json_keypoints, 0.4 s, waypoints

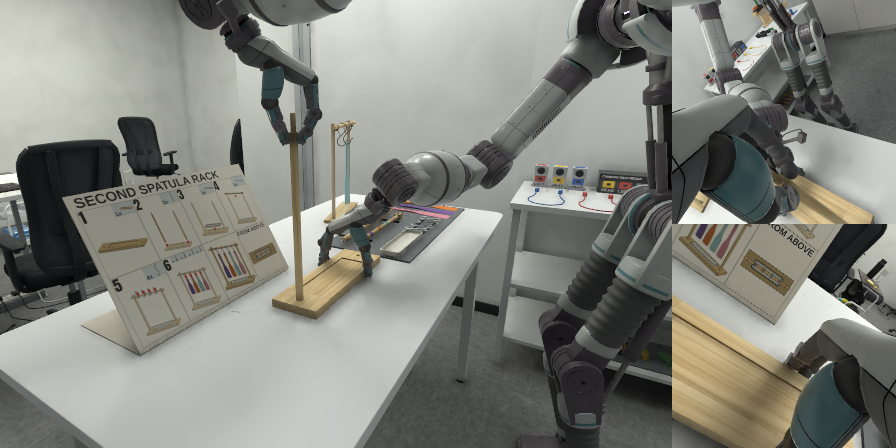R 653 207 20, 1 0 -100, 98 -22 1, 106, tips 21 -5 153, 30 124 156, 5 121 155. L 700 410 361, 0 -1 -100, 75 66 -1, 8, tips 23 -43 153, 33 -71 154, 8 -74 154. Base. Camera 420 1089 420, 27 -91 -30, -96 -28 -1
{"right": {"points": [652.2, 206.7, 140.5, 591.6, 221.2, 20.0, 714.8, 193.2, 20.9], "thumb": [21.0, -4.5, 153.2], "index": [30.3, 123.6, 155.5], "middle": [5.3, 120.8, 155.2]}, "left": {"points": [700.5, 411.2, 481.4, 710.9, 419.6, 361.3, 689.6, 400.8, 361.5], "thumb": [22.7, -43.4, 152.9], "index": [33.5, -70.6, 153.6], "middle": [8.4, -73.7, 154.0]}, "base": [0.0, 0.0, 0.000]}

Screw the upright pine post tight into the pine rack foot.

{"right": {"points": [652.7, 206.1, 135.2, 598.4, 219.0, 15.4, 706.5, 194.2, 15.1], "thumb": [21.5, 13.8, 155.2], "index": [30.7, 116.6, 157.5], "middle": [5.1, 112.8, 155.8]}, "left": {"points": [698.9, 411.5, 481.1, 704.5, 435.7, 361.0, 693.0, 386.7, 361.1], "thumb": [21.4, -31.4, 152.8], "index": [33.5, -84.3, 154.6], "middle": [8.4, -82.4, 154.1]}, "base": [0.1, -0.2, 0.000]}
